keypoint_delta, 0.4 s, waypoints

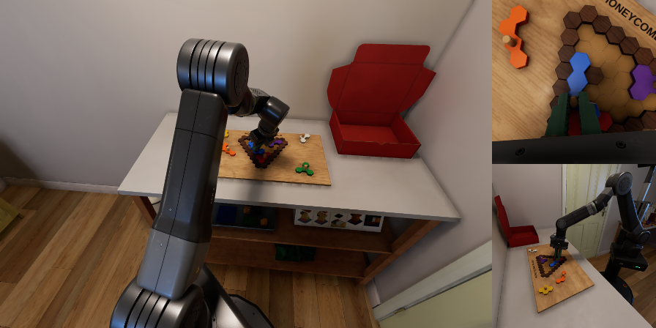R 44 595 695, -24 93 30, 79 1 61, 11. Camera 656, 0 71 71, 100 0 0

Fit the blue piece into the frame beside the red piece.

R500505500510500506492500493
